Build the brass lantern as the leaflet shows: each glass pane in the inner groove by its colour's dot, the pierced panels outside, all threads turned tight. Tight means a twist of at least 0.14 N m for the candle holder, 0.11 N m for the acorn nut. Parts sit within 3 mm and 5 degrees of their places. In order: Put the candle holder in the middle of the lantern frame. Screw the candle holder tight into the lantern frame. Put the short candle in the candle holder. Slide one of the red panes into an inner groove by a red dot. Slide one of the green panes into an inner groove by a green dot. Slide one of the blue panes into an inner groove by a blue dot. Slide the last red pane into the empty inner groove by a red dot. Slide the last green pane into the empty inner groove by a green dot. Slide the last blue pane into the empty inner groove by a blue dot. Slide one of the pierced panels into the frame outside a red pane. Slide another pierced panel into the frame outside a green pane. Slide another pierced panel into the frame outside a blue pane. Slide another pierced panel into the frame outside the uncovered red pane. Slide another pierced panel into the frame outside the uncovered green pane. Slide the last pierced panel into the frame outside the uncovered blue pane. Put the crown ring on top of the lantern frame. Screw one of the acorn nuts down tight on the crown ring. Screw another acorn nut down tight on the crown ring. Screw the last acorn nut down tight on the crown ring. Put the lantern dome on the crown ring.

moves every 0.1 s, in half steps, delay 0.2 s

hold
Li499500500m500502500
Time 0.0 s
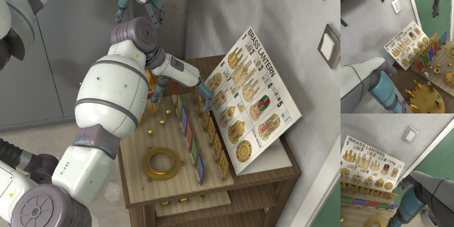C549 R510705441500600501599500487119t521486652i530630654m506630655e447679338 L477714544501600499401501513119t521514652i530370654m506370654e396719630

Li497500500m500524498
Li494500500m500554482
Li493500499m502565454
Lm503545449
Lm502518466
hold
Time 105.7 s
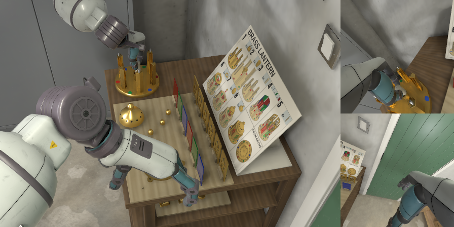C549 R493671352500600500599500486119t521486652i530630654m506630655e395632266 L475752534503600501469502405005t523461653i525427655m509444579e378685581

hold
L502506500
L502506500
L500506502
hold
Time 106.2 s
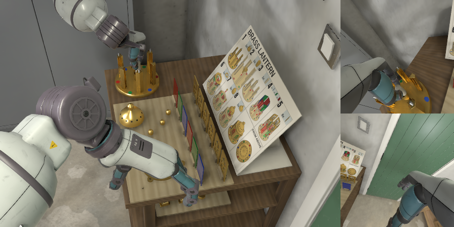C549 R493671352500600500599500486119t521486652i530630654m506630655e395632266 L475752534503600501469502405005t522461653i525427655m509444579e378685581

hold
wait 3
L498498500
L496492501
L498490500
L498490500
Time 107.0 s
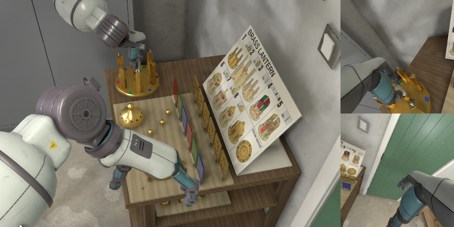C549 R493671352500600500599500486119t521486652i530630654m506630655e395632266 L475752534503600501469502405005t522461653i525427655m509444579e377685581

L498494498
hold
hold
hold
L500502502499500504500
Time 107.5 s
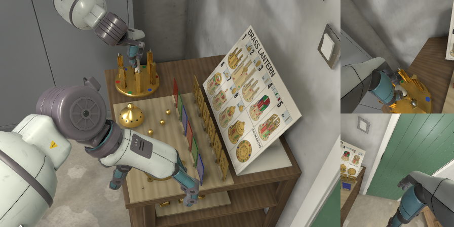C549 R493671352500600500599500486119t521486652i530630654m506630655e395632266 L475750534503600501469502405005t522461653i525427655m509444579e377684581

L498504502497500507500
L500506500497500507500
L500510500497500507500
L500510500
L500510500
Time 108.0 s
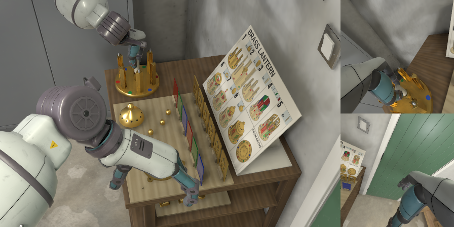C549 R493671352500600500599500486119t521486652i530630654m506630655e395632266 L474752534498600499469498405005t522461653i525427655m509444579e378684581

L500508500
Le502494502
hold
hold
hold
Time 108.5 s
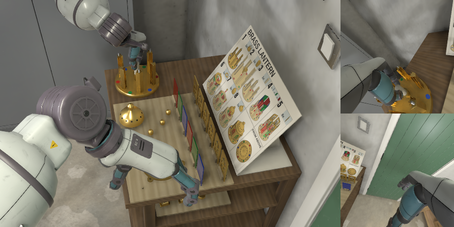C549 R493671352500600500599500486119t521486652i530630654m506630655e395632266 L474753534498600499469498405005t522461653i525427655m509444579e378684581

hold
L498508500
L498516500
L500518500
L502514500
L500508500
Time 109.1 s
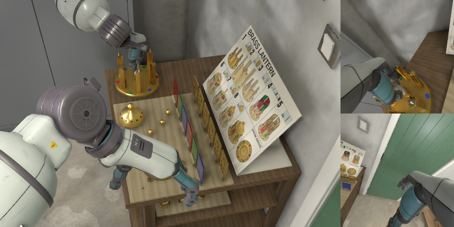C549 R493671352500600500599500486119t521486652i530630654m506630655e395632266 L474756534498600499469498405005t522461653i525427655m509444579e378685580

hold
hold
hold
Lt502491498i501509497
Lt499500500i500501500
Lt500501500i500499500
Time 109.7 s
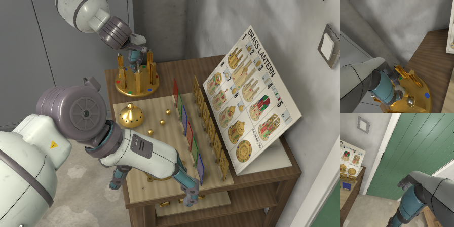C549 R493671352500600500599500486119t521486652i530630654m506630655e395632266 L474757534498600499469498405006t522461653i525427655m509444579e378686580

hold
Lt500500499i500499500
Lt500501500
Lt500505500i499495500m500500501
Lt500509500i498488499m500501506
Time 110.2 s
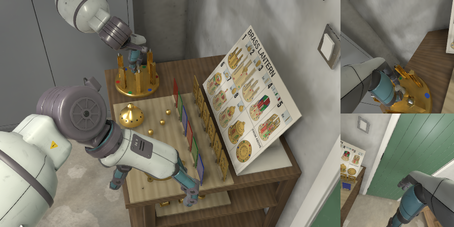C549 R493671352500600500599500486119t521486652i530630654m506630655e395632266 L474757534498600499469498405009t522464653i525425655m509444579e378686580

Li498490499m500500507
Lt500503500m500500507
Lt499499500i499499500m500500507
Lm500502505
Lm500501504
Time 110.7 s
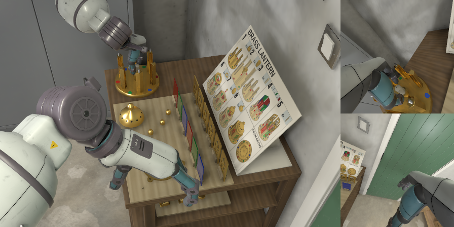C549 R493671352500600500599500486119t521486652i530630654m506630655e395632266 L474757534498600499469498405021t521471653i523414655m509445589e378686580

Lt500499500m500500503
L500492500
L500478500
L500460500
L500444500
L500438500e506472509
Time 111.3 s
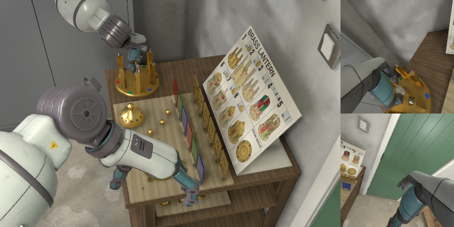C549 R493671352500600500599500486119t521486652i530630654m506630655e395632266 L474753534498600499469498405020t521470653i522414655m509446593e378684581

L500444500e508472509
L502456502e505480505
L500470500
L500480502
L500494500
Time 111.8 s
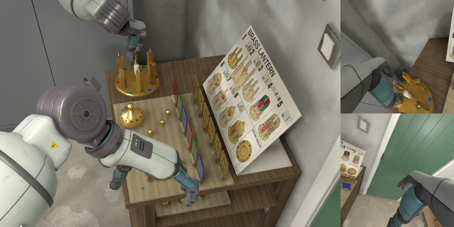C549 R493671352500600500599500486119t521486652i530630654m506630655e395632266 L474739534498600499469498405020t521470653i522414655m509446593e379679583

hold
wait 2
Lt500501501i500498501m500500501
Lt500510502i500488502m499501511
Lt500524502i502475502m498485539
Lt500536499i503466499m497449556
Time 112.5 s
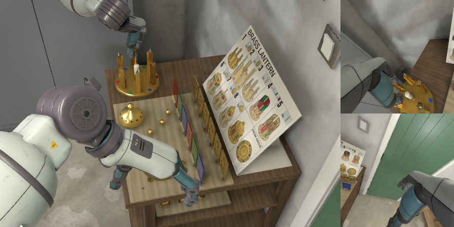C549 R493671352500600500599500486119t521486652i530630654m506630655e395632266 L474737534498600499469498405022t521471654i522412655m509446594e379678583

Lt501529498i505472497m498434545
Lt500520496i506484496m499450518
Lt500509498m500475501
Lm500486499
hold
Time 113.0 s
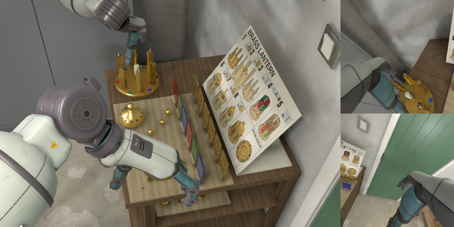C549 R493671352500600500599500486119t521486652i530630654m506630655e395632266 L474737534498600499469498405113t521511653i529374655m505381655e379678583

hold
L507500495500504500500t500497501i500500499m500508500
L514500487500512500500t500494501i500503499m500512500
L523500480500520500500t500491501i500505499m500512500
L532500474502526498500t500490500i500506498m500510500
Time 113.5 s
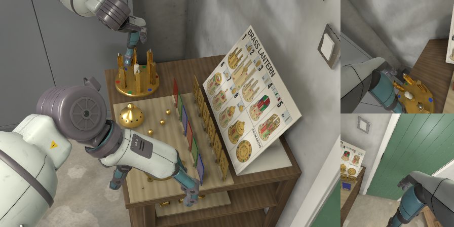C549 R493671352500600500599500486119t521486652i530630654m506630655e395632266 L475737533498600499466498406115t521512652i530378656m505376654e380678582

L539500467502530498500t500490500i500507499m500510500
L540500463500534498500t500490500i500508500m500510500e519490493
L540500464500534498500t500490500i500509500m500511500e517488495
L541498466501534496500t500489500i500510500m500511500e515492493
L540502464499534496500t500489500i500511500m500511500e515496493
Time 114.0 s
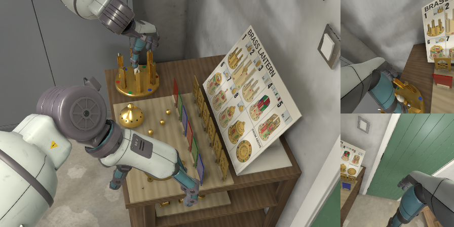C549 R493671352500600500599500486119t521486652i530630654m506630655e395632266 L485737525498600500442499418084t521496653i530389654m506393654e385676580

L542498464499534496500t500489500i500511500m500510500e515494493
L542500464499534496500t500490500i500511500m500510500e515496493
L542500464499534496500t500490500i500511500m500511500e513496492
L540504464499534496500t500491500i500511500m500511500e513498492
L540504464499534496500t500490500i500510500m500505500e513498492
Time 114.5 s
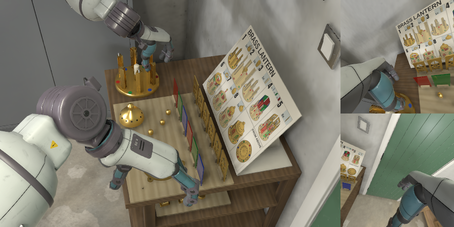C549 R493671352500600500599500486119t521486652i530630654m506630655e395632266 L497737516501600502419501441050t521479653i530407654m506411654e390675578

L539510467497534496500t500490500i500505500m500504500e513500492
L539508467497532496500t500495500i500505500
L532508472497528496500t500496500
L524508477497522496500t500499500i500501500
L518504485500514498500t500493498i500504499m500503499
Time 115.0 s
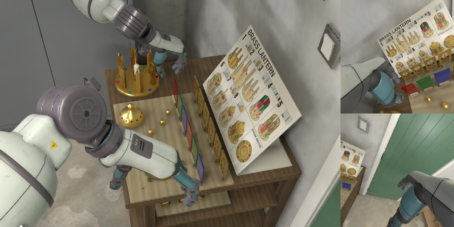C549 R493671352500600500599500486119t521486652i530630654m506630655e395632266 L507739506503600501405503469026t521466653i529419655m506420654e395675575

L510502490500510498500t500498500i500501500m500501500
L505502495t500496499i500503499
Lt500502501i500499501
L500500500m500499500
hold
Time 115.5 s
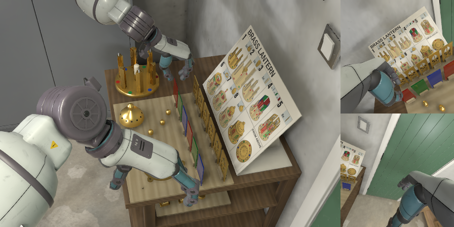C549 R493671352500600500599500486119t521486652i530630654m506630655e395632266 L511740503505600500402505479019t522462653i529423654m506421654e396675574

L500502500
L500514500
L500528500
L498538500e499512496
L500538500
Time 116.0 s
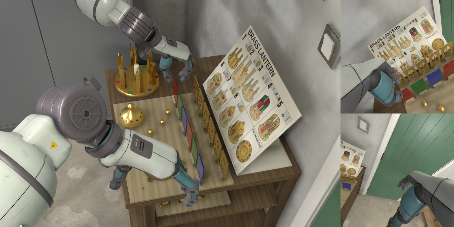C549 R493671352500600500599500486119t521486652i530630654m506630655e395632266 L511743503505600500402505479023t521464653i529421655m506420654e395677573

L500530500
L500524500
L500512500
hold
hold
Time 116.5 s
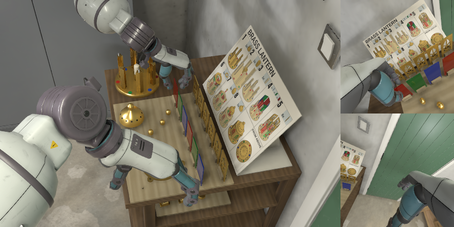C549 R493671352500600500599500486119t521486652i530630654m506630655e395632266 L511751503505600500402505479023t521464653i529421655m506420654e395680572

hold
Lt500497500i500503500m500501501
Lt500494500i500507500m500505501
Lm500505500
Lt500495499i500507499m500507499
Lt500495500i500507500m500506500
Li500506500m500505500
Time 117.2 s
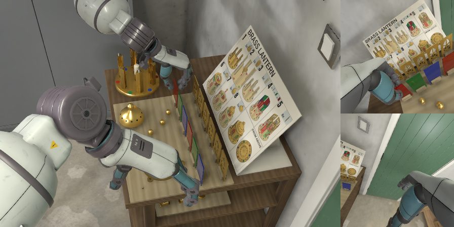C549 R493671352500600500599500486119t521486652i530630654m506630655e395632266 L511751503505600500402505479012t522459653i529428655m506425655e395680572

Lt500497500i500505500m500505500
Lt500495500m500506500
Lt500495498i500505498m500501499
Lt501487496i500510496m501502498
Lt502479491i500515493m501505496
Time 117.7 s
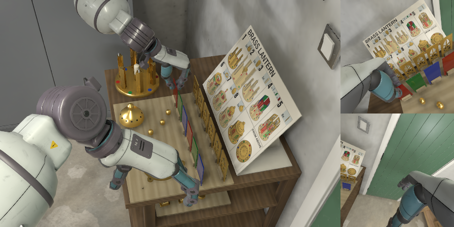C549 R493671352500600500599500486119t521486652i530630654m506630655e395632266 L511750503505600500402505479000t522454654i530434655m505433655e395680572

Lt502478491i499516493m501506496
Lt502478492m500507497
Li499516493
hold
hold
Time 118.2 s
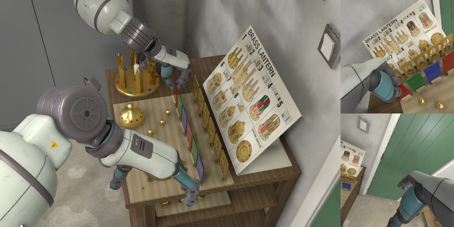C549 R493671352500600500599500486119t521486652i530630654m506630655e395632266 L511751503505600500402505478000t521452653i530435655m506434654e395680572

L500484500
L500468500
L500452500
L498442500e504470510
L500428500e506460511
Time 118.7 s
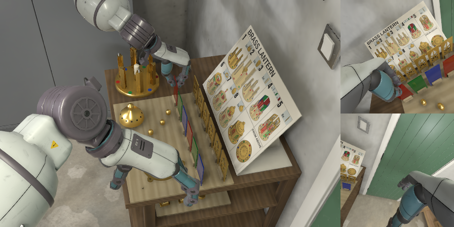C549 R493671352500600500599500486119t521486652i530630654m506630655e395632266 L511745503505600500402505478000t522452653i532435655m506434654e395678573

L500420502e504460511
L492424512498500502500e493462517
L484434525496500501500e478466526
L473450543e458474536
L460468560496500499500e441480543
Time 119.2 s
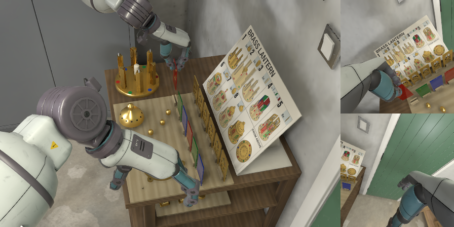C549 R494671352500600500599500486119t521486652i530630654m506630655e395632266 L509723507506600499402505479000t522452653i532435655m506433654e393667578

L450480574494500499500e422482550
L445486583492500499500e409484550
L447490582491500497500e407484547
L451496578493500497500t503478491i497516493e412484540
L456502564496502499500
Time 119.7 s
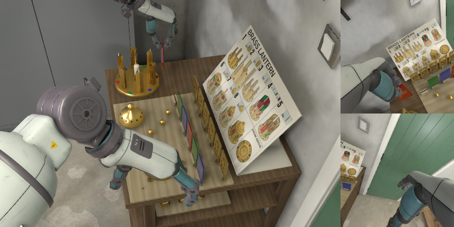C549 R493671352500600500599500486119t521486652i530630654m506630655e395632266 L495719527508599493403506478000t522452653i532435655m506433654e372662591

L468498548496500501500
L479502532496500501500
L489504518
hold
L500500502
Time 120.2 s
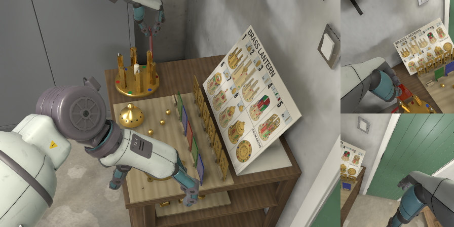C549 R493671352500600500599500486119t521486652i530630654m506630655e395632266 L488719537508599490402506479000t522452653i530435655m506434654e358660596

hold
hold
L500510500500498500500
L500518500500496500500
L500520498502496500500
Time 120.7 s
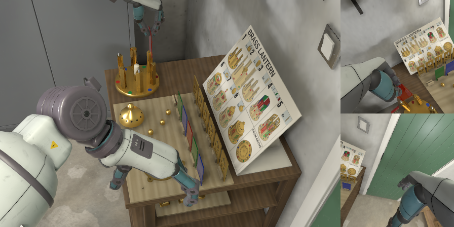C549 R493671352500600500599500486119t521486652i530630654m506630655e395632266 L488720537508599490403506478000t522452653i530435655m506434654e358661596

L502514500
L500510500
L500506502
L499504504
L499504504
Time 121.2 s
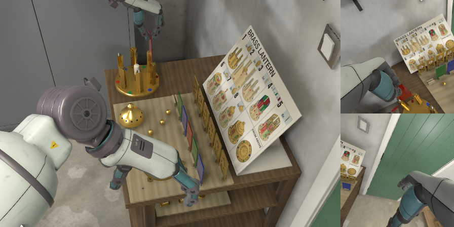C549 R493671352500600500599500486119t521486652i530630654m506630655e395632266 L488724537509599491403506476000t522452653i530435655m506434654e358663595

L499506504
L499506504
L499506504
L498506502
L500508502
